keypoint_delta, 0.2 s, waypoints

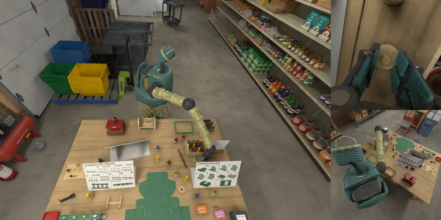R 506 1474 629, -1 100 0, -8 0 100, 30. Base. Camera 1518, 4 75 66, 100 -6 0

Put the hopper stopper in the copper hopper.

R500513500500499501500500501 B500500500
